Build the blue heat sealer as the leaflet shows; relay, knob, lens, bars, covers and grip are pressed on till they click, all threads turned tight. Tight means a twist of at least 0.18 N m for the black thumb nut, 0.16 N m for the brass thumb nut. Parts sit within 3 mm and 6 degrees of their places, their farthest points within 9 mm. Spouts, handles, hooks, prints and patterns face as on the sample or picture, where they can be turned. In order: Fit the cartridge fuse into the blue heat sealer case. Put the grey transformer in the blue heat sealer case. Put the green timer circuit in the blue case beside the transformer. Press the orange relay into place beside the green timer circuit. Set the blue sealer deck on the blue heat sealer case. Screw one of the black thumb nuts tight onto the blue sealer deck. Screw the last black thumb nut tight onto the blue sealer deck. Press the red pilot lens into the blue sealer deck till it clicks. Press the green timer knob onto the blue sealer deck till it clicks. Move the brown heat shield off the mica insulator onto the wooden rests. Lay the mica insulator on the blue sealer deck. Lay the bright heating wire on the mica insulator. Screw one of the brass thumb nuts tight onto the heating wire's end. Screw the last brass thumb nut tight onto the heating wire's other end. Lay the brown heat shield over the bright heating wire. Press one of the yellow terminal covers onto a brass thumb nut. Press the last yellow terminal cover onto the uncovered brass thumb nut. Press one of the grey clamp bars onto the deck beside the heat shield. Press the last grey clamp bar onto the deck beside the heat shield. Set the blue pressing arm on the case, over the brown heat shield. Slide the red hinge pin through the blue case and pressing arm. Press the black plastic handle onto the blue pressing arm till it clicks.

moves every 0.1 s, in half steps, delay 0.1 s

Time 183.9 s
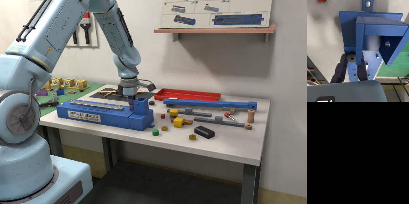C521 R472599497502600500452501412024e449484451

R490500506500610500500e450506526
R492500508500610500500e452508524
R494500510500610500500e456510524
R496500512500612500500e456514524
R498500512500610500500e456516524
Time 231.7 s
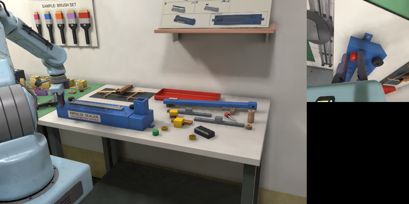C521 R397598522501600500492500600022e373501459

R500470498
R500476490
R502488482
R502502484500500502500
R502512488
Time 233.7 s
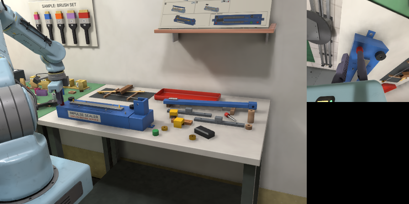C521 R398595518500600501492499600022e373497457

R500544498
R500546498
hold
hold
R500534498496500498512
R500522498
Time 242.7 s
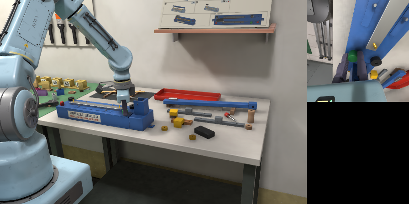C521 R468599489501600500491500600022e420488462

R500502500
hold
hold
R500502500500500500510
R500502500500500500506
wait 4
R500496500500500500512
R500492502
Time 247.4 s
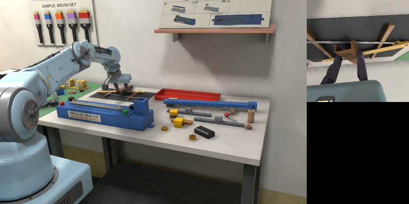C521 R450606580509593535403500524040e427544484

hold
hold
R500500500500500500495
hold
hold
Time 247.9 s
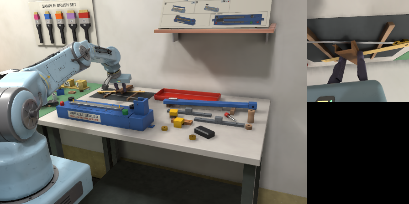C521 R450606580509593535403500524028e427544484

hold
R498492500
R498484500
R500480500
R502482500
hold
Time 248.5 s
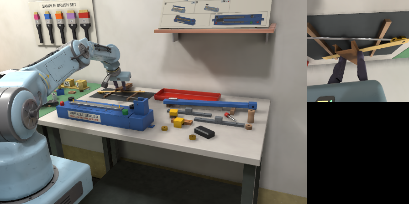C521 R450602580509593535403500524028e427542484

R500496500
hold
hold
R500492500
R498482498500498500500
R498470492500492500500
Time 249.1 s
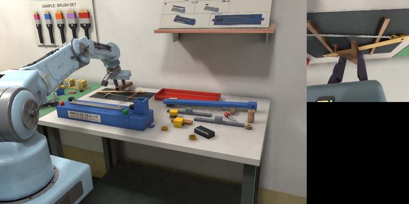C521 R450599580508593535403500522028e427540484

R496468482498484500500
R492474466496466500500
R486486450494446502500
R484492444496432504500e522426476
R484498446498428504500e536442476
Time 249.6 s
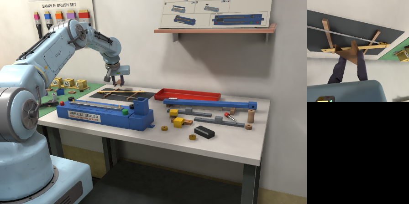C521 R447594570494594533401499484028e428521479

R484500446502424506500e550454476
R484500444506422508500
R484504442510422508500
R484512444512426508500
R488534450512438510500
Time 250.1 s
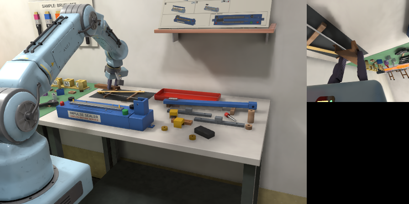C521 R442596555468591524436498423028e443511472

R490556458510456508500
R494564470508472506500
R496550484504486502500
R500530492502494500500
hold
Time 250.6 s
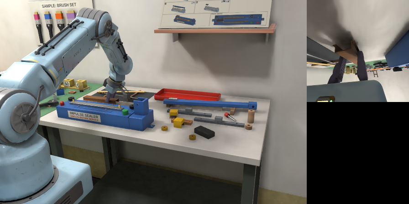C521 R440609548458589521458501409028e452516472

hold
hold
hold
R500504500
R500510500
R500512500
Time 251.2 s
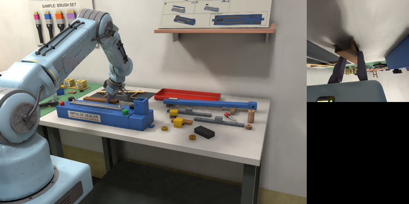C521 R440610547458589521457501410028e452517472

R500512502
R502512500
R500500500500500500500
hold
hold
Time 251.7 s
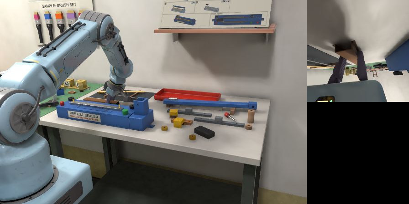C521 R440610548458588521458501409028e453518472

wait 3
R500500500500500500510
R502500500500500500506
hold
R500500500
hold
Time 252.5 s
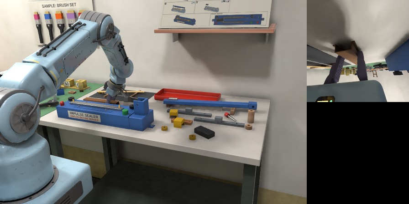C521 R440610548458588521458501409034e453518472

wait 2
R500496498
R502492498
R504480496
R508472496500500498500
R520470502500500494500
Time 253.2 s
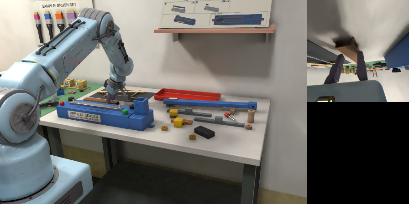C521 R441606547458588521458502409034e453515471

R540474512504498486500
R572484530508494470500
R602492543510490456500
R614500551510488452500
R616500551510488450500
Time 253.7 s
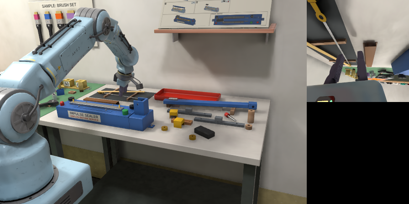C521 R462602555484596525466519408034e450517473

R614500551508488450500
R606498547506490452500
R580500535502492464500
R552500524502494476500
R526500512502498486500
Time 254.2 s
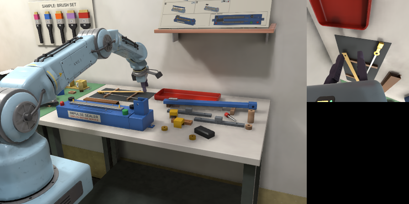C521 R487602566517594529484531406034e449533478

hold
R500500502
hold
hold
B500501500
B500508500
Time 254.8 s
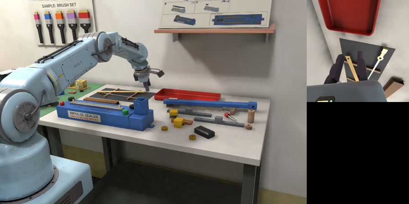C521 R488602566519594529485532407034e449534478

B500521500
B500536500
B500548500
B500554500
B500555500
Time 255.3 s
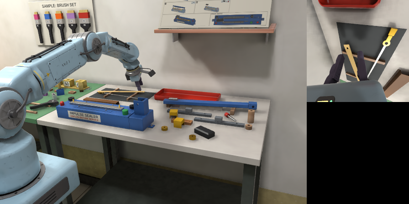C521 R472602574519594529485532407034e431534487

B500552500
B500543500
B500531500
B500517500
hold
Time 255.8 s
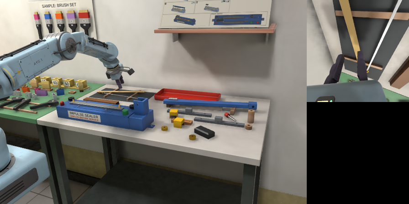C521 R451602584520594529485532407034e411534496

hold
hold
hold
hold
hold
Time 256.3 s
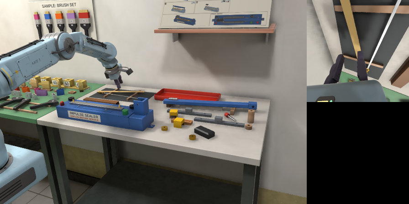C521 R451602583519594529485532407034e412534495

R500512498500500500496
R500524498
R500534500
R502534502
R502524504
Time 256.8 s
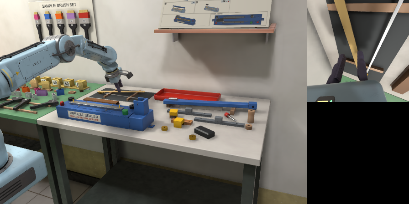C521 R451608584519594529485532407030e412538496

R500514504
R500508504
R500502502
hold
hold
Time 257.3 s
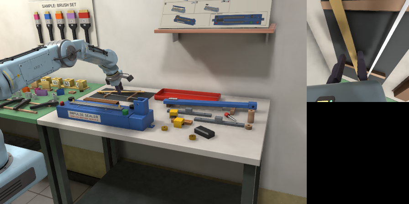C521 R451610584519594529485532407030e412541496

R500500500500500500486
hold
hold
hold
R500500500500500500497
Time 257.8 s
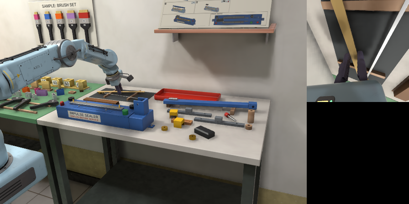C521 R451610584519594529485532407018e412541496

hold
hold
R500492500
R500480498
R498464490
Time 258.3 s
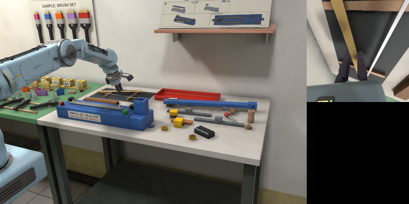C521 R451608584519594529484532407018e412539496

R492454478498502500500
R484456454492506502500
R478466432488510504500
R473476410484514506500
R467488392480518508500
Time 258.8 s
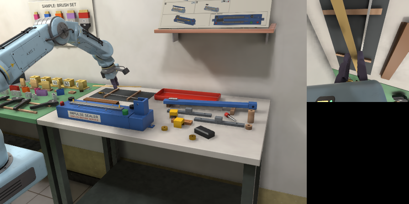C521 R446598569518596520477524406018e408515491

R465500384476520508500
R463506382474522508500
R467522392478520506500
R473544406482514504500e476480494
R480554432488510502500e482502506
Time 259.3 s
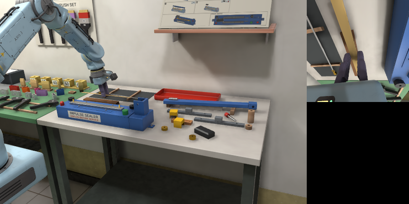C521 R437603539514599499460504408018e402500485

R488546466494506500500
R496532484
R498514496498500500500
R500502500
hold
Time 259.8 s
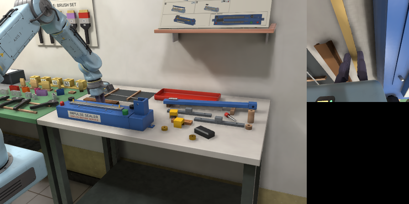C521 R435610535514599495458501409018e401502487

hold
R500500500
R500502500
R500506500
R500510500
R500510500
R500510500
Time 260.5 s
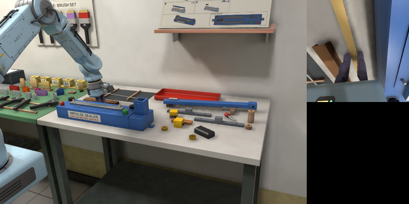C521 R435612535513599495458501409018e401503487

R500512500
R500500500
hold
hold
hold
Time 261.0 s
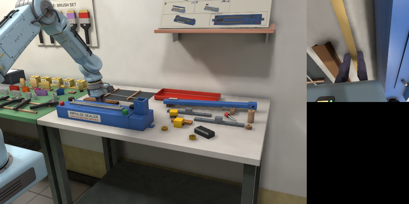C521 R435612535513599495458501409018e401503487

hold
hold
R500500500500500500506
hold
hold
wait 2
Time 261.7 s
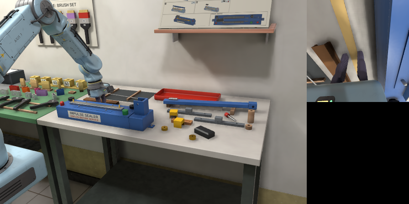C521 R435612535513599495458501409024e401503487

hold
hold
R500500496
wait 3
R498496500500500500507
R498490500
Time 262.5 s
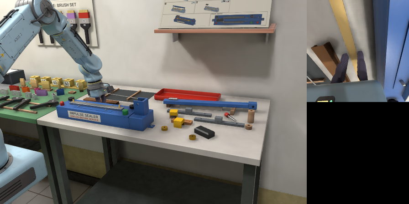C521 R435612534513599495458501409024e401503487

R500484500
R504480498500500502500
R516478492502500504500
R530478484502500506500
R552480472504500512500
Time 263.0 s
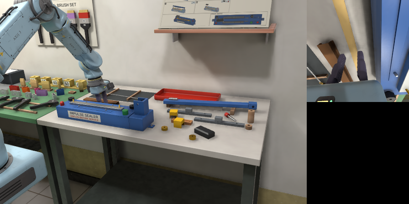C521 R438606532511599496458501409031e404499483

R570484464506500516500
R564488470508500514500
R540492482506500510500
R518496490
hold
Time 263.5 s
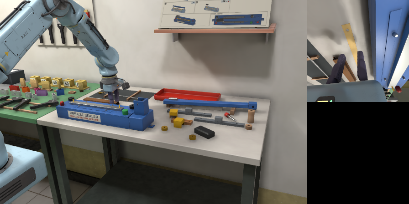C521 R451603526501600501458502409031e419496475

hold
hold
R502512502
R502526504
R500538504
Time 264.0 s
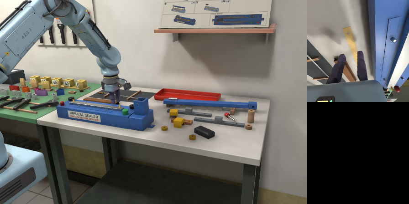C521 R451606526501600501458502409031e420498476

R500540504
R500530502
R502518502
R502508500
hold
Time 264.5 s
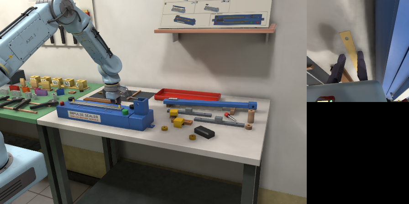C521 R451612527501600501458502409031e422502478

hold
R500504500500500500486
R500502500
hold
hold
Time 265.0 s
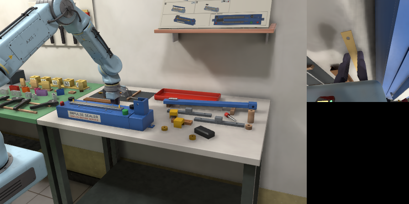C521 R451612527501600501458501409019e422502478

R502500500500500500496
hold
hold
hold
R498492500
R498480500
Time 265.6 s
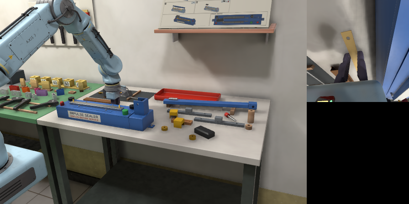C521 R451611527501600501458501409018e421502478

R500462498
R502446494
R500430484e482452472
R498418472e478440462
R498426448
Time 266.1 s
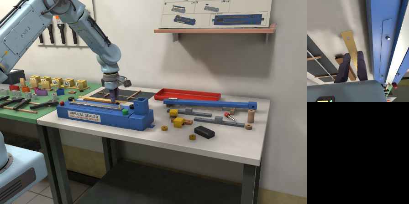C521 R451595523501600501458502409018e418491471

R501446424
R499476408
R497498408
R500510434
R500512464
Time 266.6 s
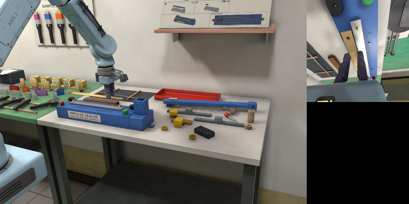C521 R451590501501600501458502409018e418478458

R500508488
R500504496
hold
hold
R500504500
R498506500498498500500
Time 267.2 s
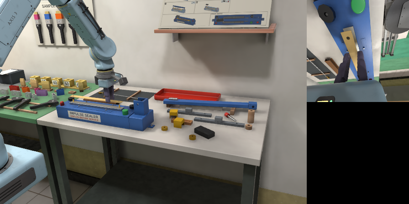C521 R451591500501600501458501409018e418478458

R498508502
R500508502
hold
hold
hold
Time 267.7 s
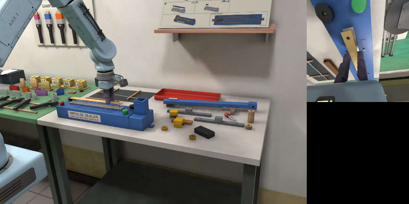C521 R451592500501600500458500409018e418479459

hold
R498502500500498500500
R498506500
R500510500
R500512500
R500512500
R500512500
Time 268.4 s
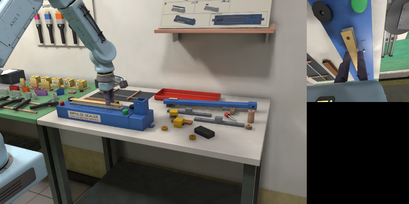C521 R450594500501600500459500409018e419480460

R500508500
hold
hold
R500500500500500500510
R500500500500500500506
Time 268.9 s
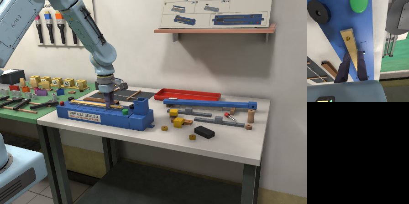C521 R450596500501600500459500409020e420481460

hold
hold
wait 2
R500498498
R500494498
R500484498
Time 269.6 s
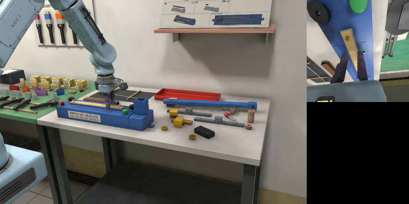C521 R450595500501600500459500409025e419481460

R500478500
R504480516502502500500
R510490540
R520504574502504498500
R529514604502506498500e504556560
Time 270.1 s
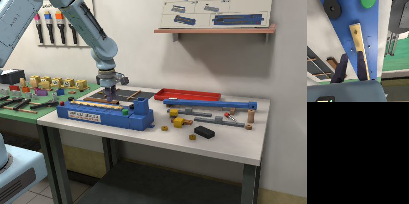C521 R453592509501600502457502410025e419482463

R533520614504508498500e506570566
R531522614504508498500
R533520612504506498500
R531520608504506498500
R527518596504506498500
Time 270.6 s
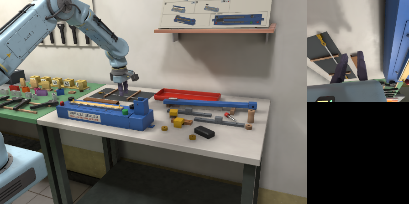C521 R462597539503600504451505413025e422504479

R523516584504506498500
R523514576504504498500
R520512564504504498500
R514510552
R508504530
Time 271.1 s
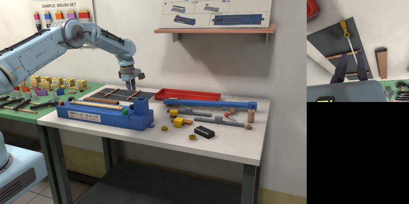C521 R468600558505600506448508415025e425527488

hold
hold
hold
R500514502500500500492
R500528504
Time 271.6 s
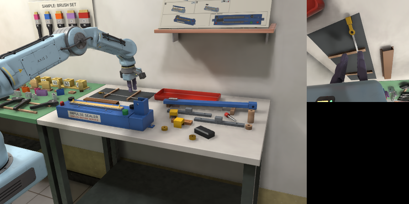C521 R468602560505600507448508415024e425530489

R500536504
R500536502
R502526502
R502518504
hold
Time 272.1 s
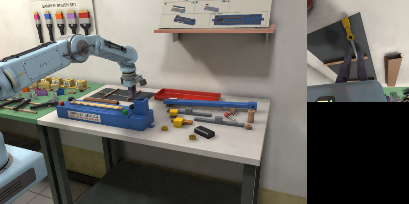C521 R468610560505600507448508415017e426537490

R502502502
hold
hold
R500500500500500502484
hold
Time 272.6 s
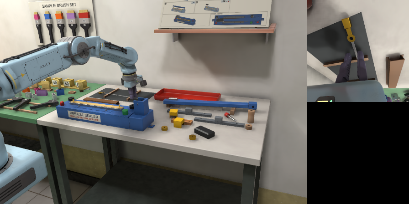C521 R469610561504600507448508415016e427538490

R500500500500500500500
hold
hold
hold
hold
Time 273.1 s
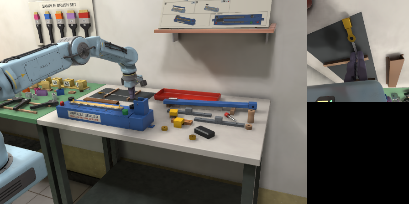C521 R469610561504600507448508415004e427538490

hold
R500492500
R500480498
R498460492
R494444482
R490432464
